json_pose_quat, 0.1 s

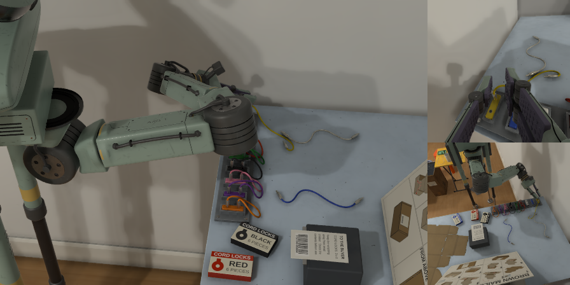R 662 322 92, 87 22 -45, 17 -97 -16, 20. Base. Camera 449 -957 1015, 8 76 -64, 100 -10 0
{"arm": {"position": [0.662, 0.322, 0.092], "rotation": [0.114, -0.850, -0.030, -0.514], "gripper": 0.020}, "base": [0.000, 0.000, 0.000]}

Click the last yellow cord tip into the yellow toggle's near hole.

{"arm": {"position": [0.683, 0.310, 0.101], "rotation": [0.115, -0.905, 0.134, -0.387], "gripper": 0.036}}
